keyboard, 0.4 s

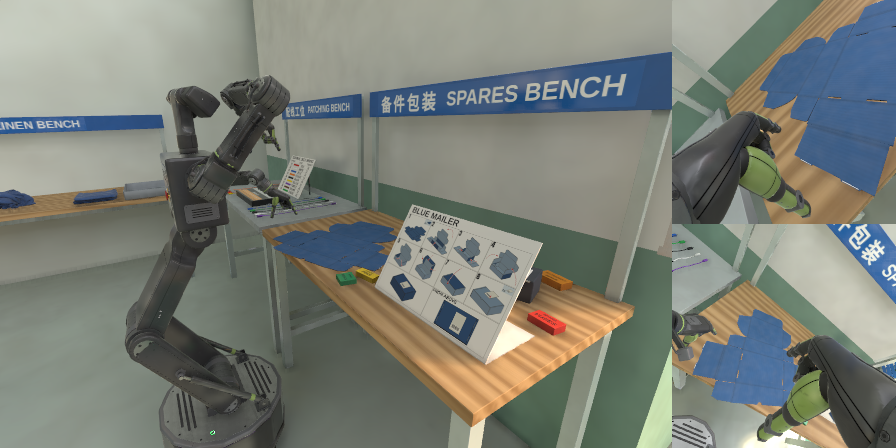R -281 109 1304, 0 100 0, 86 0 50, 72, tips 15 -12 123, 16 105 124, 6 43 75, -10 40 66, -21 39 60. L -268 445 1546, 7 100 -4, -98 6 -21, 72, tips 15 12 123, 15 -106 124, 6 -43 75, -10 -40 66, -21 -39 60. Base. Camera 543, -1 31 95, 100 3 0

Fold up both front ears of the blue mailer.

R> x1 L> d23 f25 s83 i2 e13 l4 x1
